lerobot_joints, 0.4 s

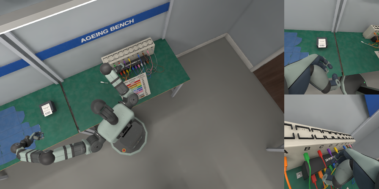R joints 128 5 -21 120 19 13 79, 423 -453 979, 23 -1 -97, 3 -100 1, 10, tips 15 23 90, 15 55 91, 6 36 62, -8 34 55. L joints 143 46 -14 67 -30 -79 4, 448 418 1151, -55 -59 -59, -81 18 56, 10, tips 14 -24 90, 14 -55 91, 6 -37 63, -8 -34 55. Torso joints 824. Base. Camera -192 38 2523, 16 -25 -95, -80 -61 2
{"right_j1.pos": 127.8, "right_j2.pos": 5.2, "right_j3.pos": -21.1, "right_j4.pos": 119.5, "right_j5.pos": 19.4, "right_j6.pos": 13.2, "right_j7.pos": 78.7, "right_grip.pos": 12, "right_thumb_x.pos": 14.6, "right_thumb_y.pos": 23.2, "right_thumb_z.pos": 90.3, "right_index_x.pos": 14.7, "right_index_y.pos": 55.1, "right_index_z.pos": 91.4, "right_middle_x.pos": 5.5, "right_middle_y.pos": 36.2, "right_middle_z.pos": 62.4, "right_ring_x.pos": -8.1, "right_ring_y.pos": 33.8, "right_ring_z.pos": 55.0, "left_j1.pos": 142.8, "left_j2.pos": 46.2, "left_j3.pos": -14.4, "left_j4.pos": 67.4, "left_j5.pos": -29.9, "left_j6.pos": -79.4, "left_j7.pos": 4.0, "left_grip.pos": 12, "left_thumb_x.pos": 14.0, "left_thumb_y.pos": -23.9, "left_thumb_z.pos": 90.5, "left_index_x.pos": 14.5, "left_index_y.pos": -55.2, "left_index_z.pos": 91.3, "left_middle_x.pos": 5.6, "left_middle_y.pos": -36.9, "left_middle_z.pos": 62.5, "left_ring_x.pos": -8.2, "left_ring_y.pos": -33.7, "left_ring_z.pos": 55.5, "t1.pos": 824.2, "forward.pos": 0.0, "left.pos": 0.0, "turn_left.pos": 0.0}

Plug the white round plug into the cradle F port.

{"right_j1.pos": 122.4, "right_j2.pos": -3.7, "right_j3.pos": -10.9, "right_j4.pos": 118.5, "right_j5.pos": 21.5, "right_j6.pos": 17.9, "right_j7.pos": 80.5, "right_grip.pos": 13, "right_thumb_x.pos": 14.7, "right_thumb_y.pos": 23.2, "right_thumb_z.pos": 90.3, "right_index_x.pos": 14.8, "right_index_y.pos": 55.0, "right_index_z.pos": 91.4, "right_middle_x.pos": 5.5, "right_middle_y.pos": 36.2, "right_middle_z.pos": 62.5, "right_ring_x.pos": -8.1, "right_ring_y.pos": 33.8, "right_ring_z.pos": 55.1, "left_j1.pos": 142.9, "left_j2.pos": 46.2, "left_j3.pos": -14.3, "left_j4.pos": 67.4, "left_j5.pos": -29.9, "left_j6.pos": -79.4, "left_j7.pos": 4.0, "left_grip.pos": 12, "left_thumb_x.pos": 14.1, "left_thumb_y.pos": -24.0, "left_thumb_z.pos": 90.4, "left_index_x.pos": 14.4, "left_index_y.pos": -55.1, "left_index_z.pos": 91.3, "left_middle_x.pos": 5.6, "left_middle_y.pos": -36.8, "left_middle_z.pos": 62.1, "left_ring_x.pos": -8.2, "left_ring_y.pos": -33.6, "left_ring_z.pos": 55.6, "t1.pos": 824.2, "forward.pos": 0.1, "left.pos": 0.0, "turn_left.pos": 0.0}
